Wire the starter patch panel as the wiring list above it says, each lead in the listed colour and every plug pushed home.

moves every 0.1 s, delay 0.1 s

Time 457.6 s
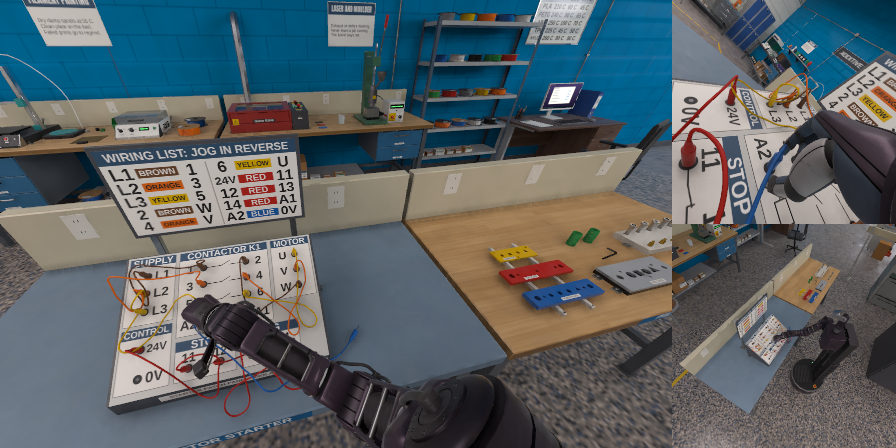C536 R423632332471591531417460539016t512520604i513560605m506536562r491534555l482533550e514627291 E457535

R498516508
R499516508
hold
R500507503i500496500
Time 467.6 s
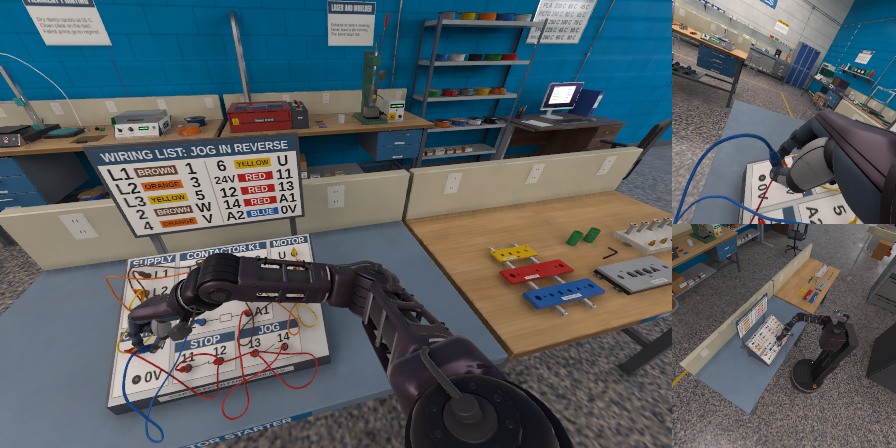C536 R416610305468591472406472518001t511530604i515549606m506538552r492536547l482535543e518594325 E457535

R461543494498498504500
R463543496497498504500
R466543499498498504500
R470543502498499503500
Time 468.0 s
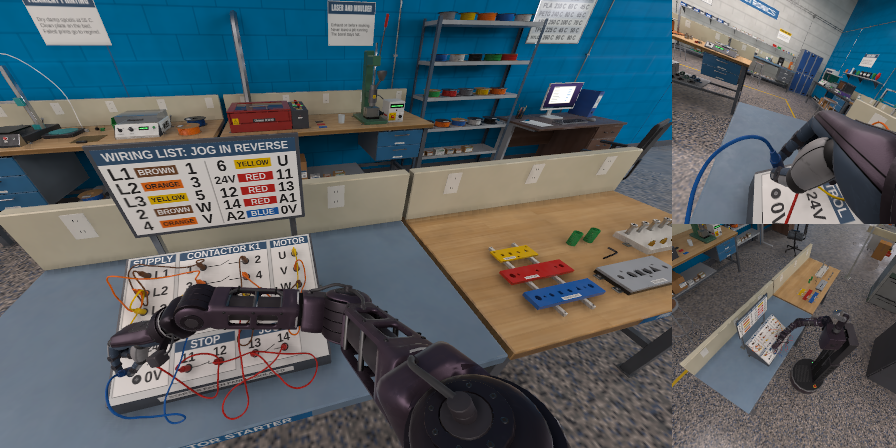C536 R400627303465587467406468516001t510530604i513549606m506538552r492536547l482535543e506602318 E457535

R478539506499499502500
R485533508499500502500
R493520507
hold
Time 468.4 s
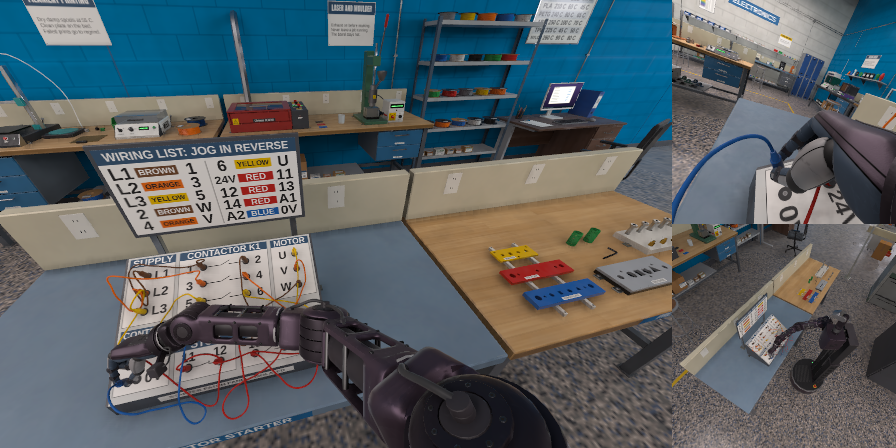C536 R392641305463586464407466515001t510530604i513549606m506538552r492536546l482535543e496605311 E457535

R500501501
hold
hold
R499499499498502494500
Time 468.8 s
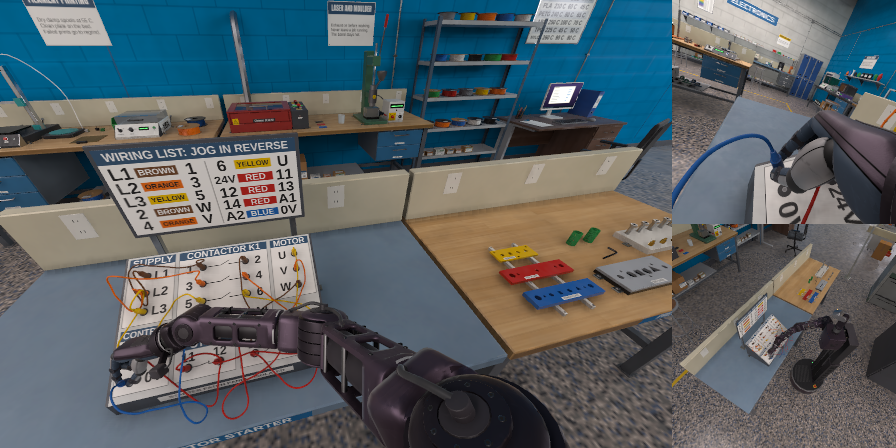C536 R392642306462586465407465516001t510530604i513549606m506538552r492536546l482535543e495606310 E457535

R499498499497505489500
R498499500497506489500
R499501501498505492500
hold
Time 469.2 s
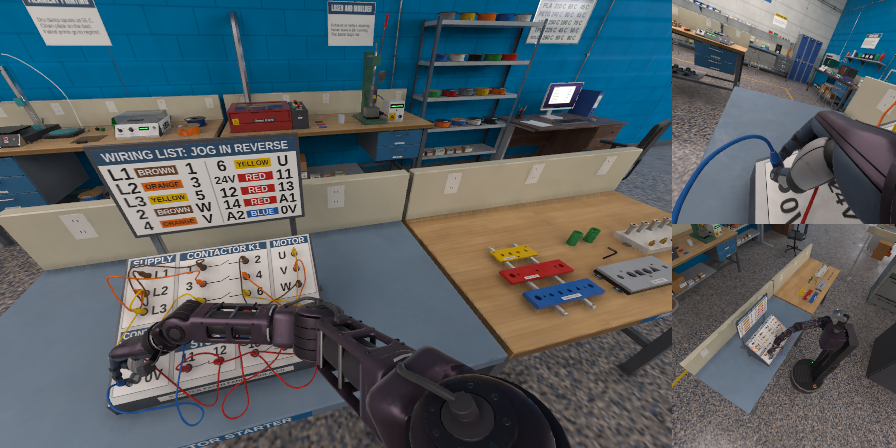C536 R392642306470588464405477523001t510530604i513549606m506538552r492536546l482535543e493603311 E457535

R500501500
R499501500500500499500
hold
hold
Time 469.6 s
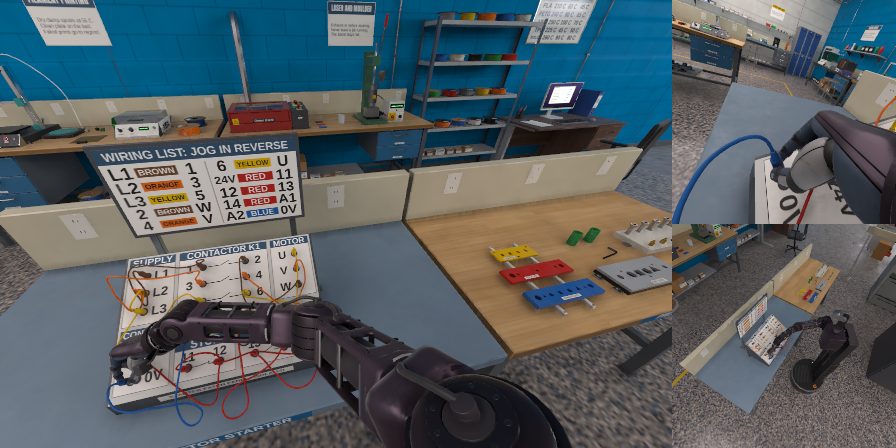C536 R392642306472589464405480524001t510530604i513549606m506538552r492536546l482535543e492603311 E457535

hold
R499501498
R499501498499499500500
R499502498
R499502500
R499503500
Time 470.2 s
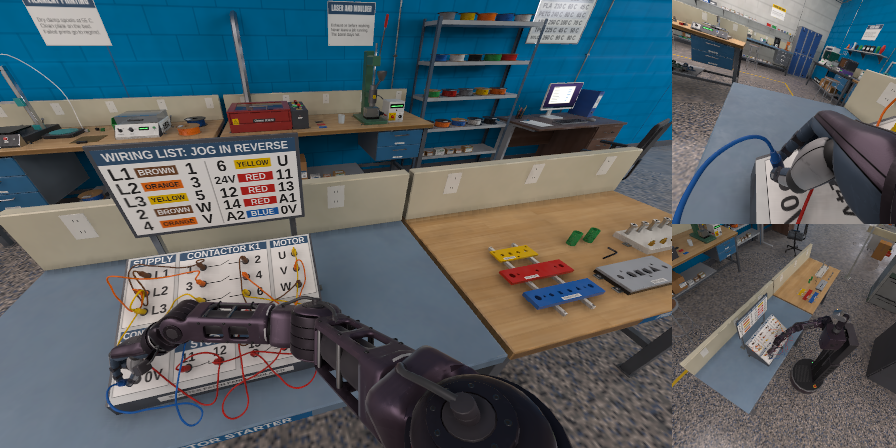C536 R392642306472589464405480524001t510530604i513549606m506538552r492536546l482535543e492603311 E457535

R499504501
R498506502
R498506502
R499504501
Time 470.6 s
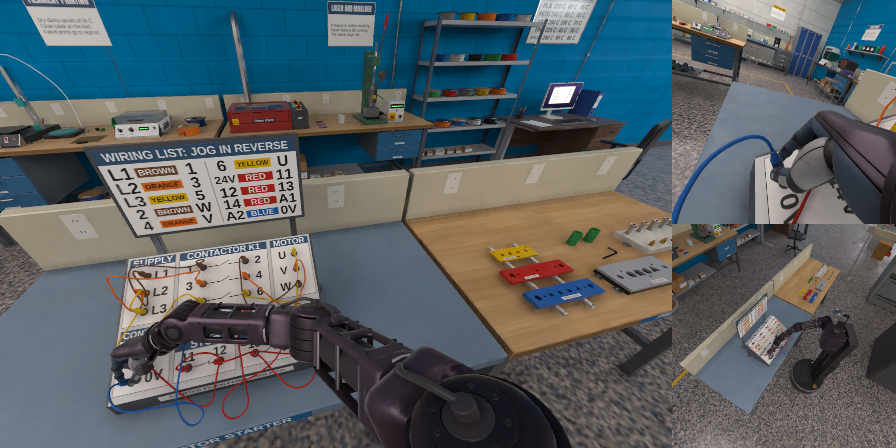C536 R391644307472589464405480524001t510530604i513549606m506538552r492536546l482535543e491603310 E457535

hold
hold
hold
R499503500
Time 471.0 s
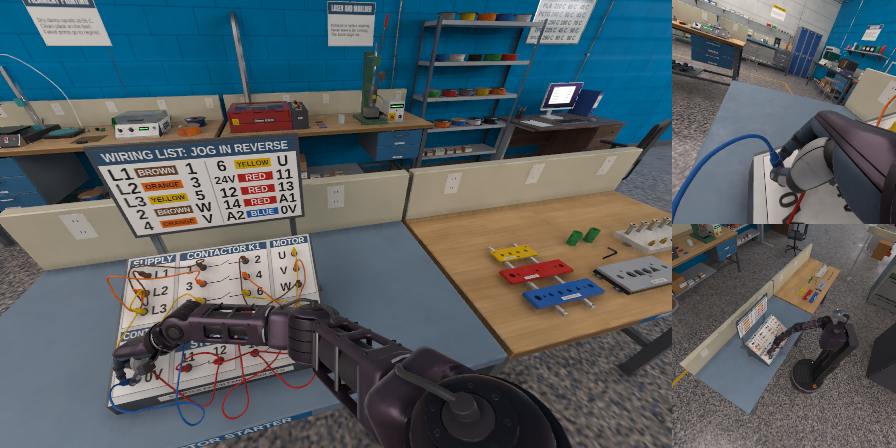C536 R391644307472589464405480524001t510530604i513549606m506538552r492536547l482535543e491603310 E457535

R499504501
R500505502
R500506503
R499508503
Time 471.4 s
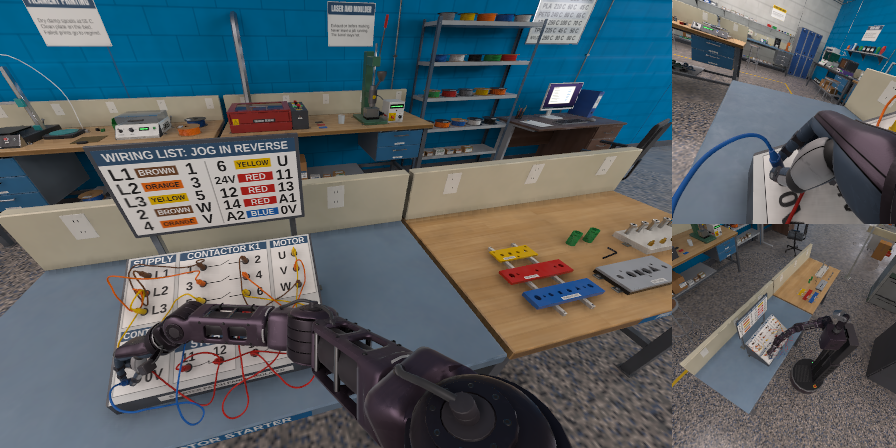C536 R391645308472589464405479523001t511530604i513549606m506538552r492536547l482535543e490603310 E457535

R499508503
hold
R500507503
hold
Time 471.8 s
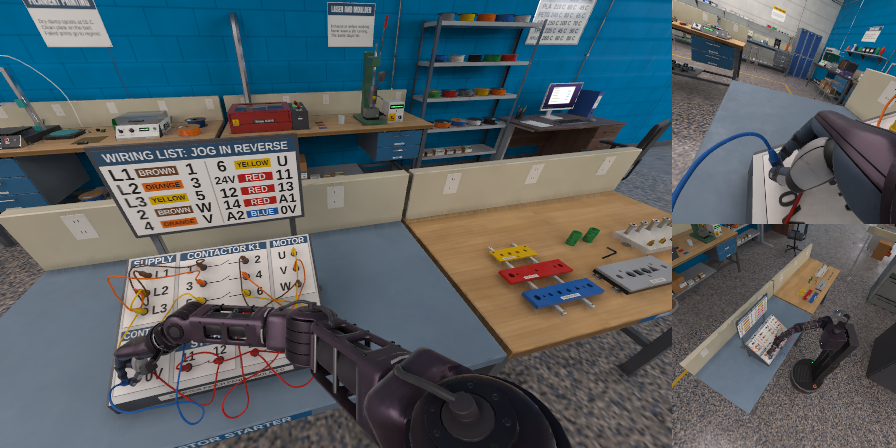C536 R390646308471589464405479523001t512530604i513549606m506538552r492536547l482535543e490603310 E457535

hold
hold
hold
R500504502t503522491i504477489
R500503502
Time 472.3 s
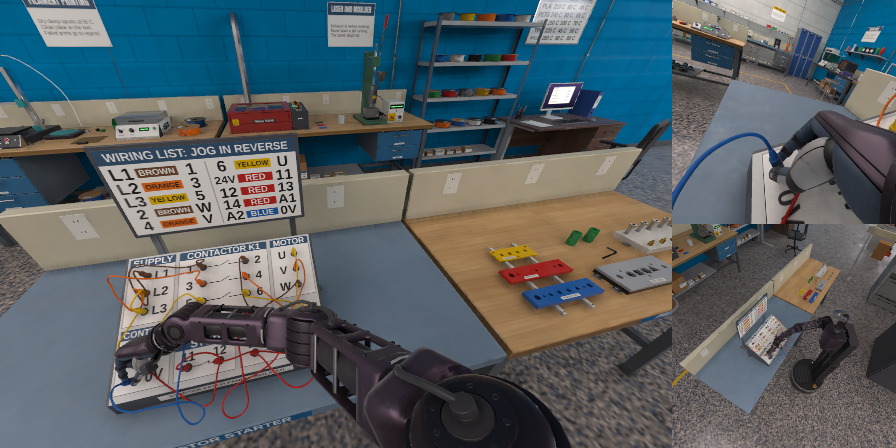C536 R390646308471589464405479523001t512530604i513549606m506538552r492536547l482535543e490603310 E457535

R501503502
R500503503
R500504503
R499506503
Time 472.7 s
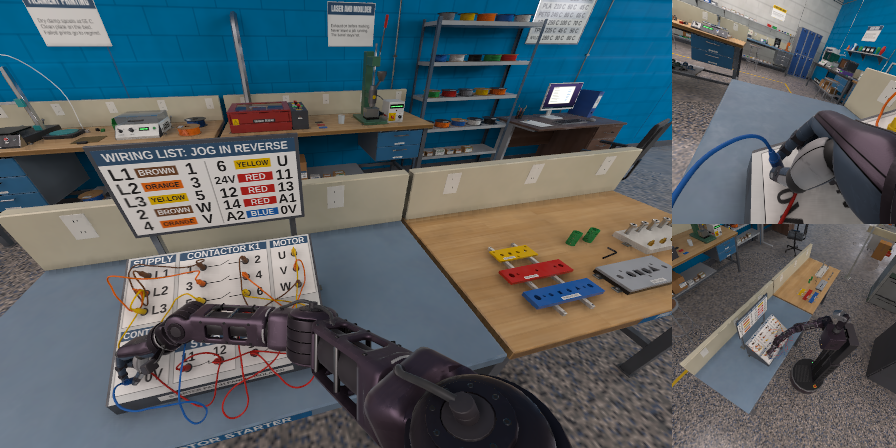C536 R391646309472589464405479523001t511530604i515549606m506538552r492536547l482535543e490603310 E457535

hold
hold
hold
R500502500t504520492i502479490m500500501r500500501l500500501
R500500499t503510496i501489495m500499505r500500503l501499503e501496503
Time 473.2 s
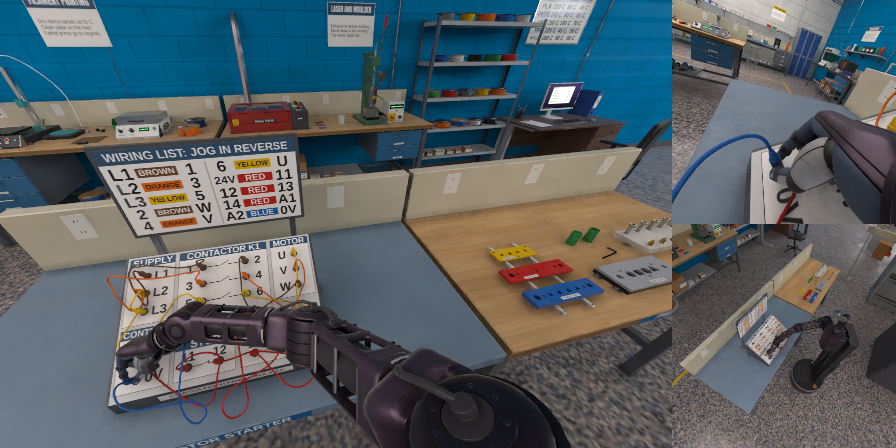C536 R391646309471589464405479523001t511530604i515549606m506538552r492536547l482535543e490603310 E457535

R499499498t502495500i499505499m500497507r500498507l501498505
R499498498500500499500t502490501i498509500m500500508r500499504l501498505
R500494495507499498500t502490501i498510500m500501508r500499503
R500490492514498497500t501493500i498507500m499502506r499500503l500500503
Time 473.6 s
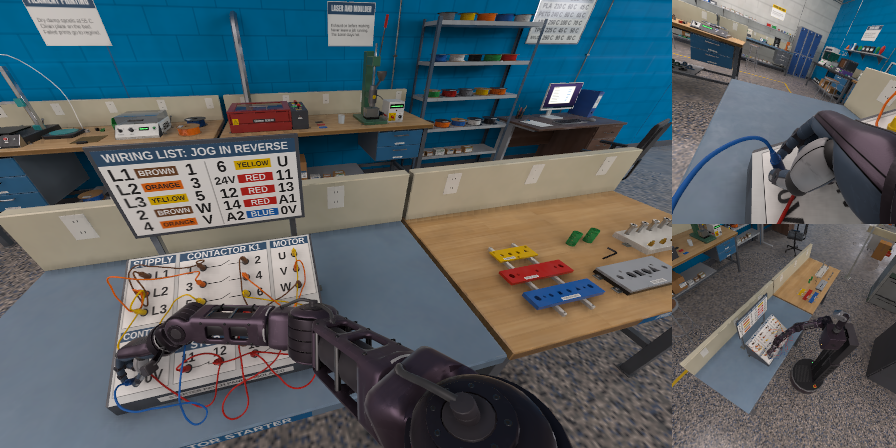C536 R391646308472589465405479524006t512526604i514553605m506535558r492534552l482533547e491603310 E457535

R499487490518497497500t500498500i499502500m499501504
R500487490519497497500m500501501r500500504
R503490491520497497500i500499500m500500499
R505495493520497497500r500499503
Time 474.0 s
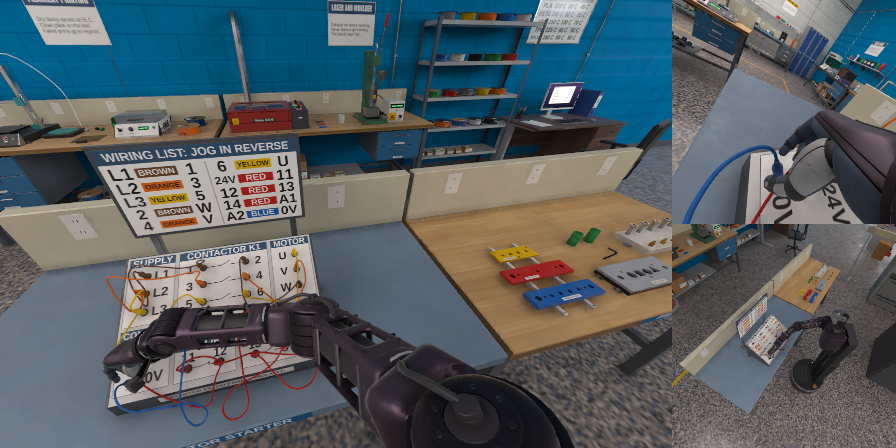C536 R392642305476596484404478516016t513520605i513560605m505537564r491534555l482533550e492601312 E457535

R506499495520497497500r500499500
R506501496519497497500r500500499
R506502496518497497500
R505503496516498498500
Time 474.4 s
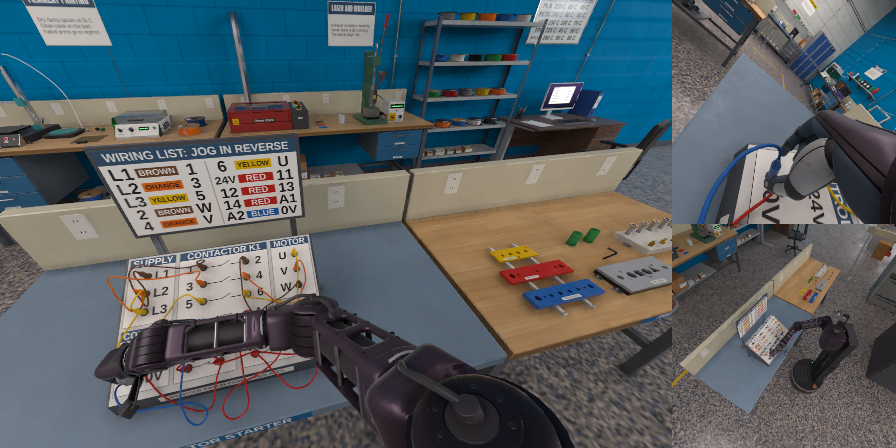C536 R394641305480597511402479506015t513520605i513559605m505537563r492533557l482533550e492601312 E457535

R504503498510498499500r500500499
R502504500504499499500
R501507502
R499510504i500499500
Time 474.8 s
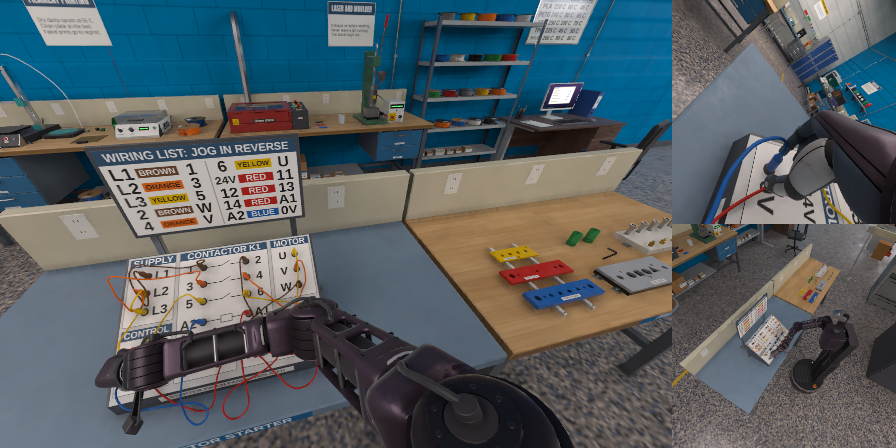C536 R396642305481595525402480500016t513520605i513559605m505537563r492534556l482533550e492602312 E457535

R499513506i500499500
R500516508
R500516509
R501514508
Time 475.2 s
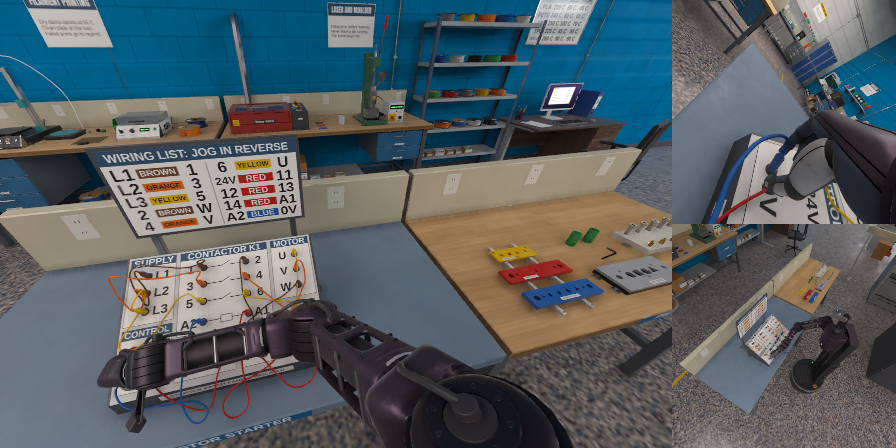C536 R394644306479594525402478499016t513520605i513560605m505537563r492534555l482533550e491603312 E457535

R502510506i499498501
R502506504
R500503503
R498501502i499497500
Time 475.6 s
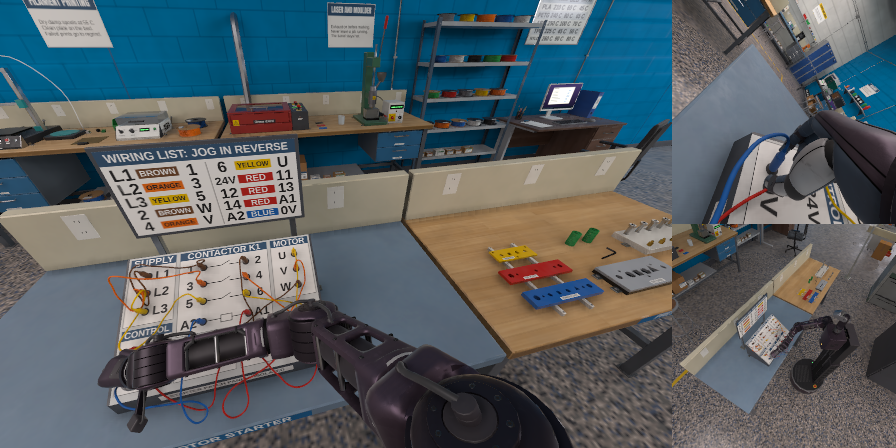C536 R395644306479594525402478499016t513520605i513560605m505537563r492534555l482533550e492603312 E457535

R493500502i499497500
R489499501
R491500501
Ri499503501
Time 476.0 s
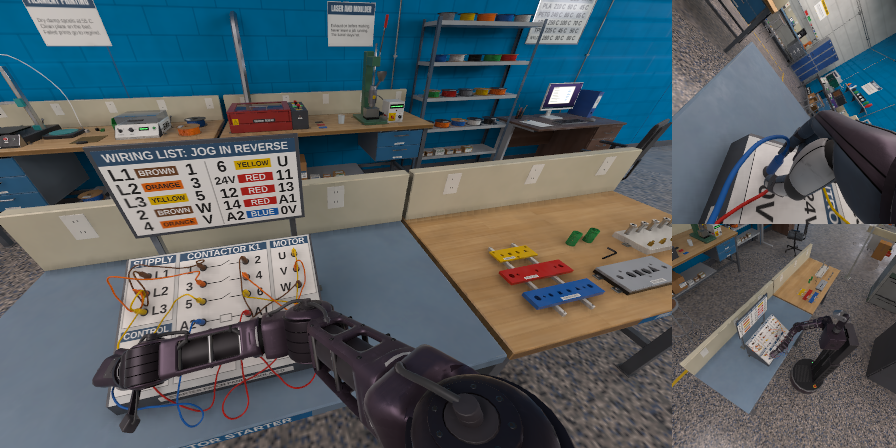C536 R393643306481595525402480500013t513520605i513555605m505537563r492534555l482533550e489601310 E457535

Ri500502500
hold
R500499498
hold
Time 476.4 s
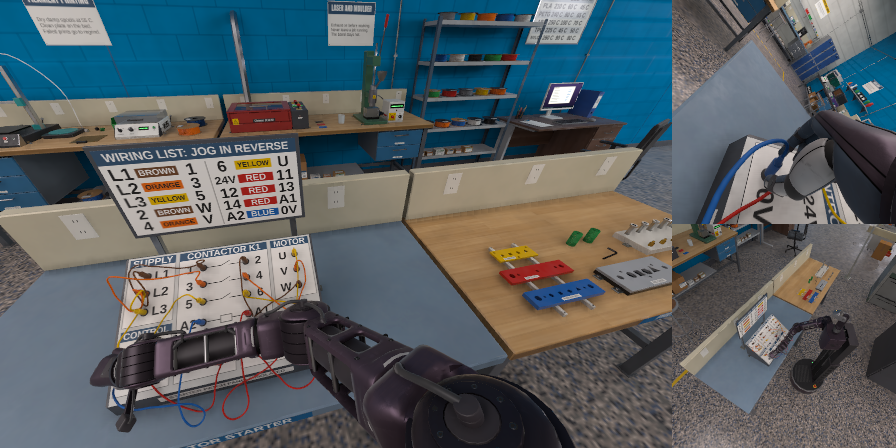C536 R392644306481595525402480500015t513520605i512558606m505537563r492534555l482533550e489601309 E457535

Ri500501500
R499499498
hold
hold
R500500499
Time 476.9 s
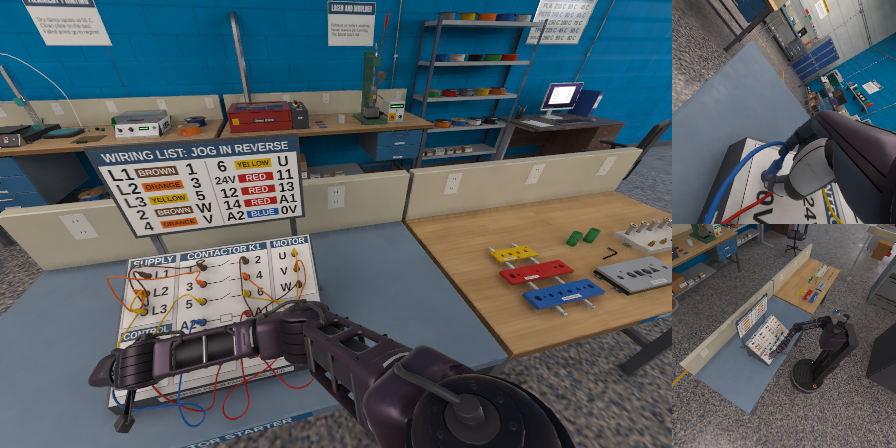C536 R392643306481595525402480501015t513520605i513558606m505537563r492534555l482533550e488601309 E457535

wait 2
R505496496501501500500
R510493494502501501500e508500506
R512495495
R509500499
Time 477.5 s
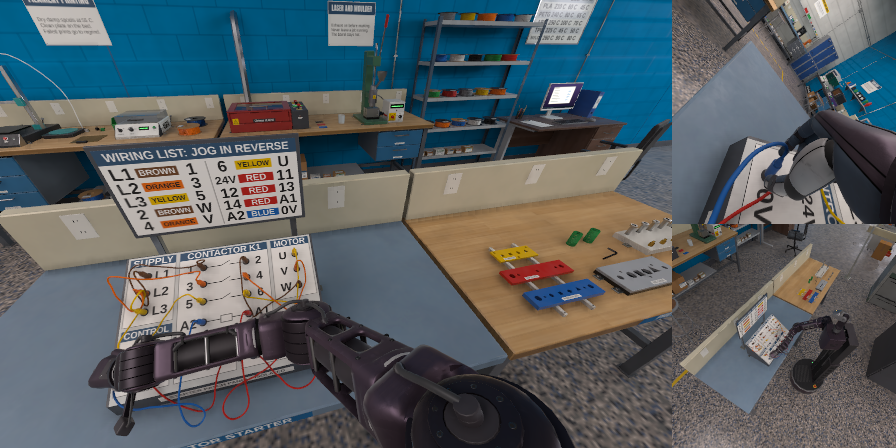C536 R394642305481595526402480501015t513520605i513558606m505537563r492534555l482533550e490601310 E457535

R505503501
R502505502
R500508503
R499511505
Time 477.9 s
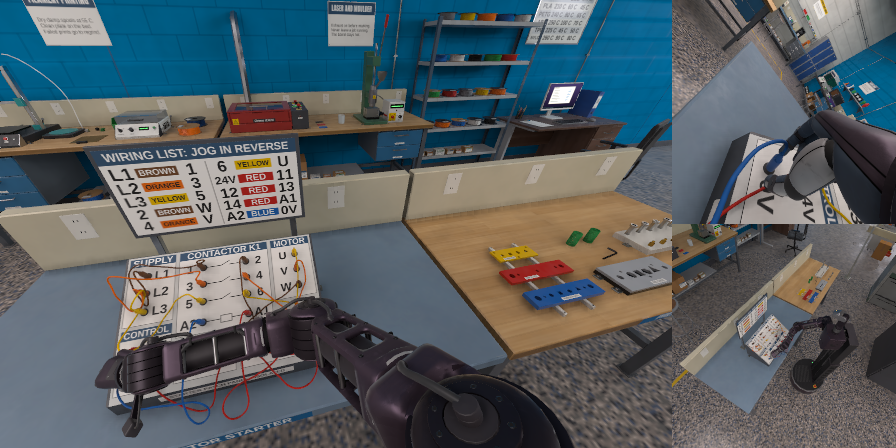C536 R396643305480594527402479501016t513520605i513560606m505537563r492534555l482533550e492602311 E457535

R499514506
R499517509i500499500
R500517510
hold
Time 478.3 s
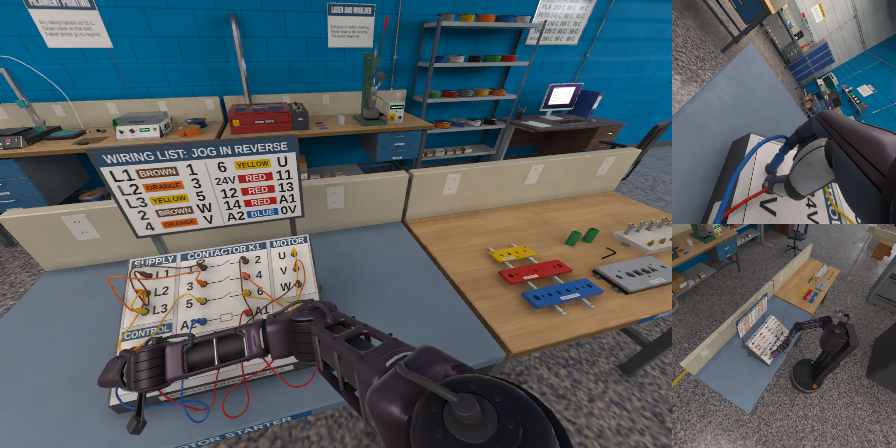C536 R394644307478594527403477500016t513520605i513559605m505537563r492534555l482533550e491603312 E457535

hold
R501512507i499498500
R501507504
R502502501
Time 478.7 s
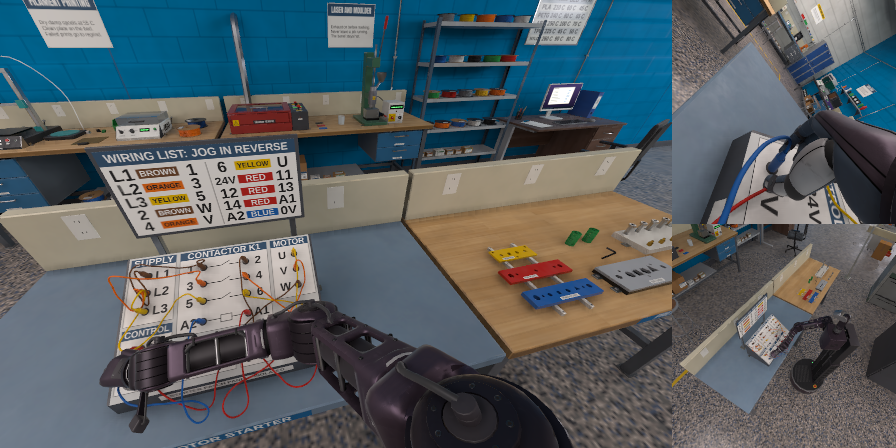C536 R394645307478594527403477500016t513520605i513560605m505537563r492534555l482533550e491603312 E457535

R500499500
R498497500
R493496499i500496501
R489496499
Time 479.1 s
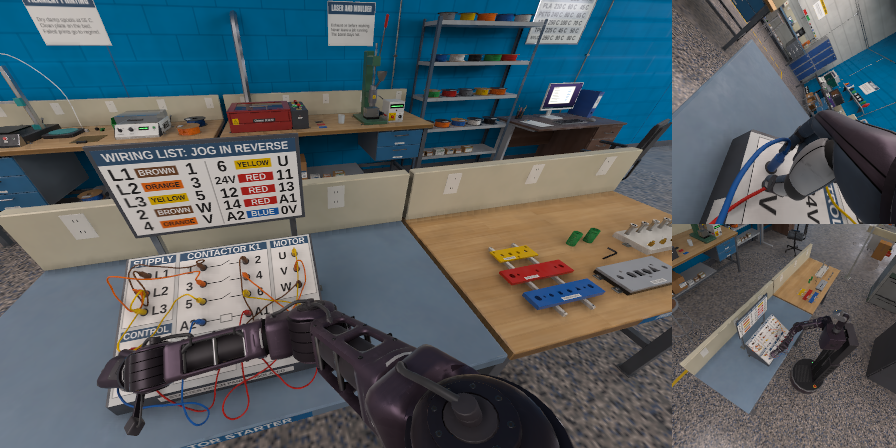C536 R395644306480594527402479501015t513520605i513558605m505537563r492534555l482533550e492602311 E457535

R490497498i500499500
Ri500501500
hold
Ri500502500
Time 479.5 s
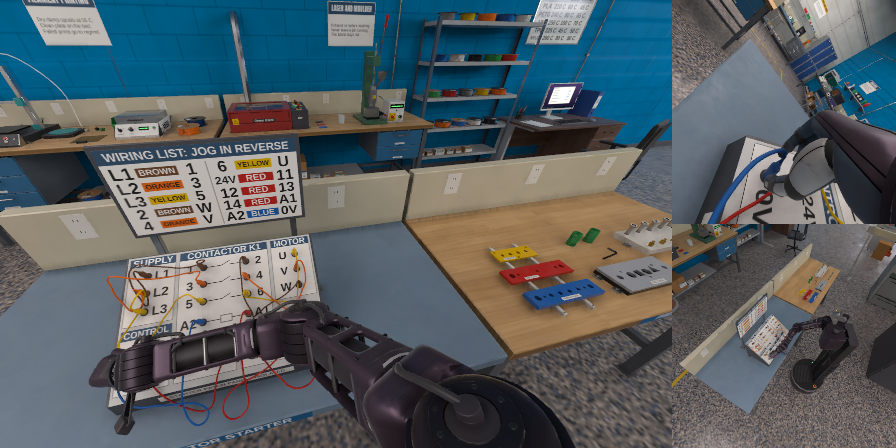C536 R392643306481594527402480501015t513520605i513557606m505537563r492534555l482533550e489601309 E457535

hold
hold
R503488493t500496500i500504500
R506475486i500505500
R510465478498497501500t500493500i500507500
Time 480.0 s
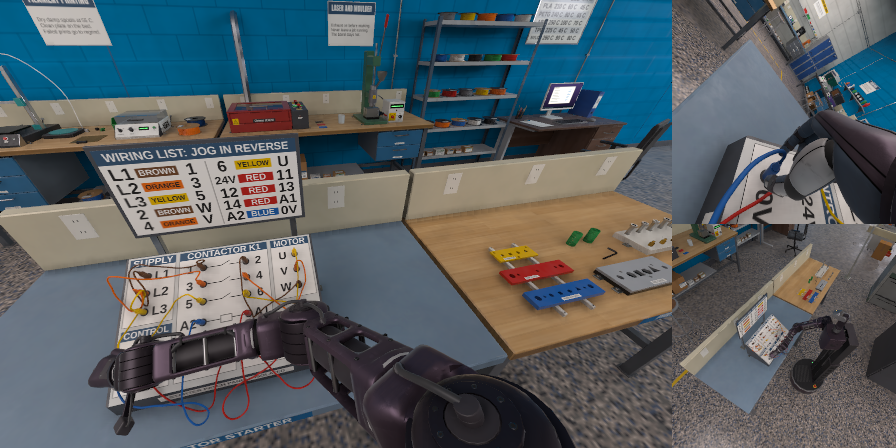C536 R392642305481594527402480501016t512519605i513559606m505537563r492534555l482533550e489601310 E457535

R514465472496494502500t500496500i500503500e508491512
R518474465494492503500t500492500i500507500e512496511
R522486460493490503500
R524502457492489503500
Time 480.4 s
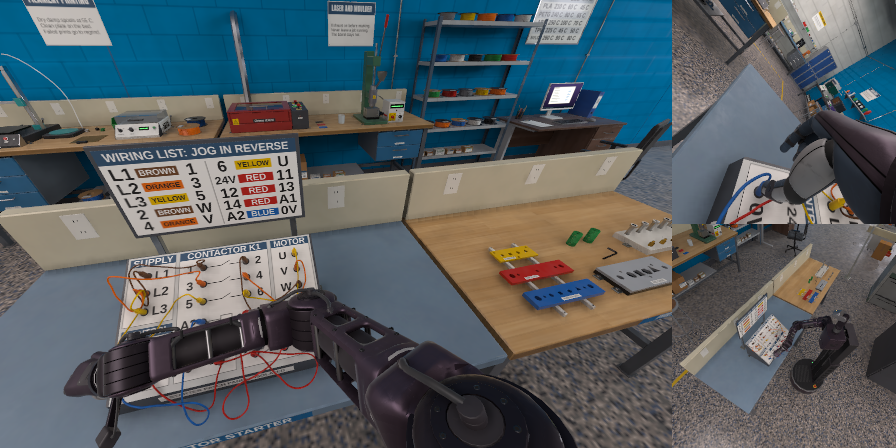C536 R397629295476595521403477496026t512512605i513566606m505537563r492534555l482533550e492598314 E457535

R524513458492489503500
R524520458492489503500
R523521458492490504500
R523521459492490504500
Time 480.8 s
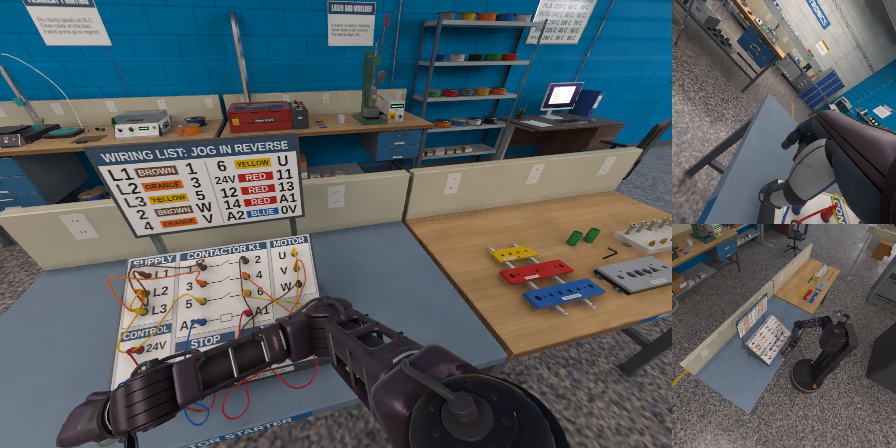C536 R407632277470595506406471484033t512508605i513570606m505537563r492534555l482533550e500605313 E457535

R523520459493490504500
R521518462494490503500
R519517467494491503500
R515514474495493502500
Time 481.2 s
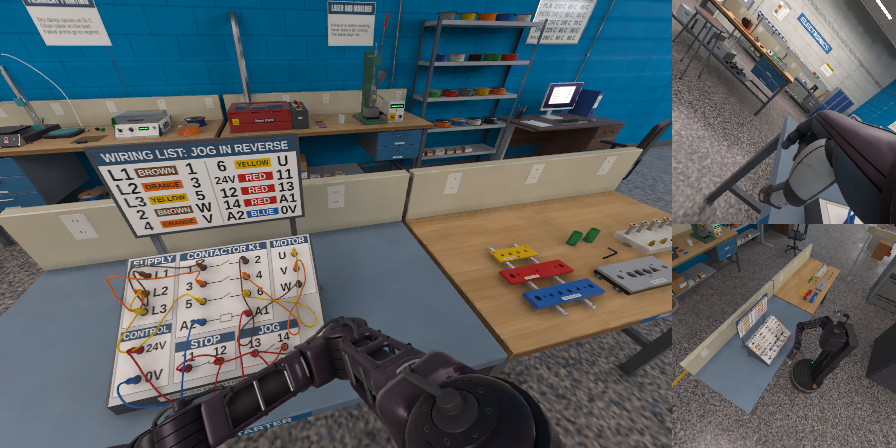C536 R416640261465593492410464474033t512508605i513570606m505537563r492534555l482533550e508614309 E457535

R511510480496495502500e508506495
R506505488
hold
hold
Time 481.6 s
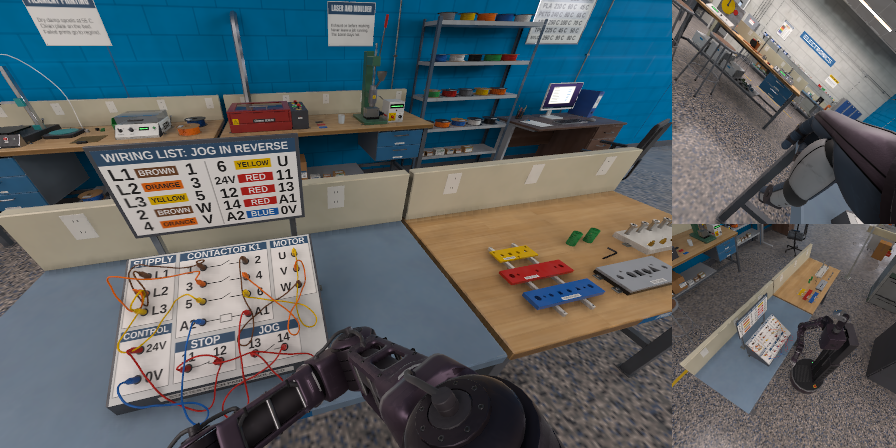C536 R421644253463592484414460470033t512508605i513570606m505537563r492534555l482533550e511617306 E457535

hold
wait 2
R499501500
hold
hold
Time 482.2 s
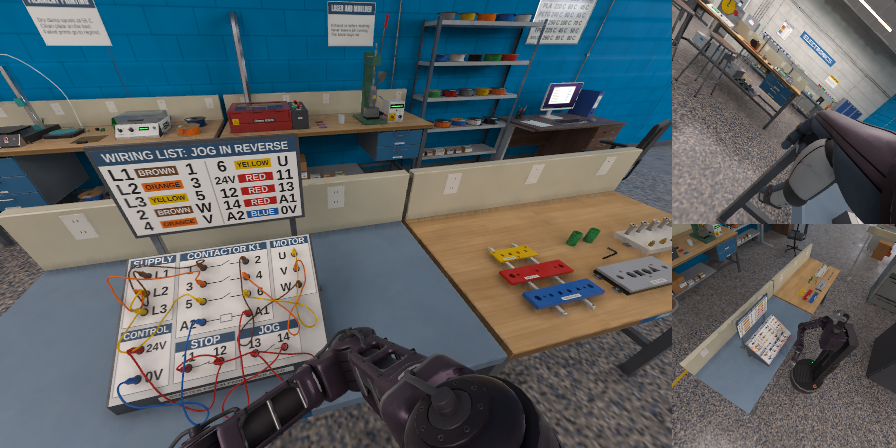C536 R421645253463592484413460470033t512508605i513570606m505537563r492534555l482533550e512617306 E457535

hold
hold
hold
hold
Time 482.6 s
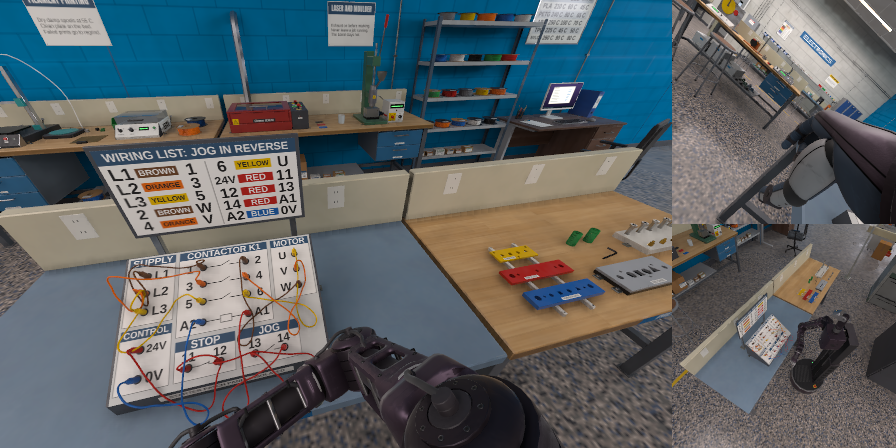C536 R421645253463592484413460470033t512508605i513570606m505537563r492534555l482533550e512617306 E457535

hold
hold
hold
hold
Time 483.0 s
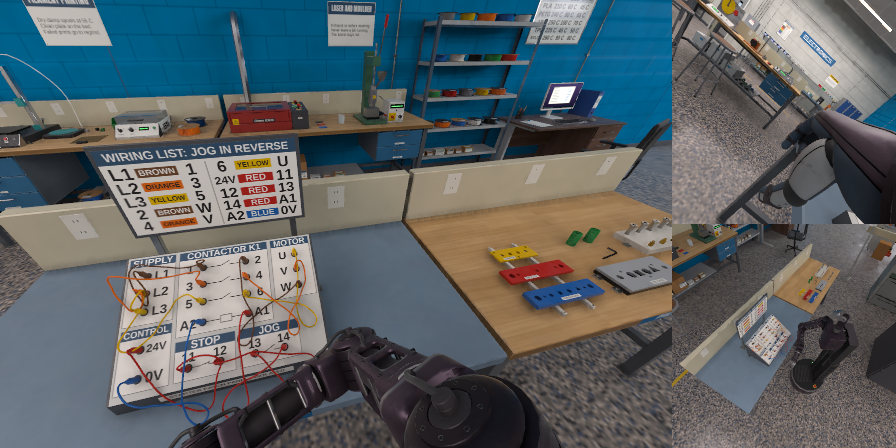C536 R421645253463592484413460470033t512508605i513570606m505537563r492534555l482533550e512617306 E457535

done
